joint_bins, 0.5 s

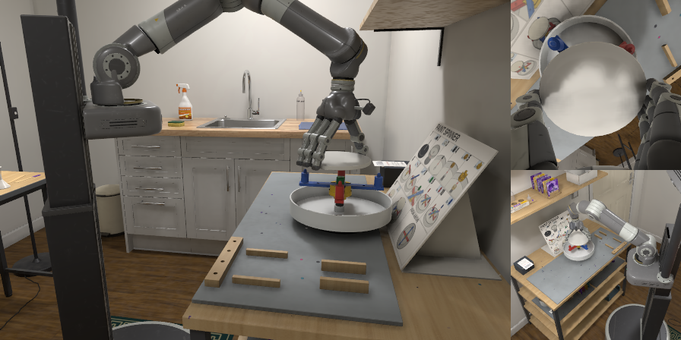R joints 2 52 -45 86 17 70 95, 582 -329 186, -8 -2 -100, -98 -20 8, 152, tips 0 -102 170, 30 93 176, 0 98 174, -30 93 177. Torso joints 894. Base. Camera 33 -1181 416, 34 91 -25, 93 -36 -2

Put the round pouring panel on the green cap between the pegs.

125 130 129 129 131 124 132 255 128 128 128 128 128 128 128 128 128 128 128 128 128 128 128 128
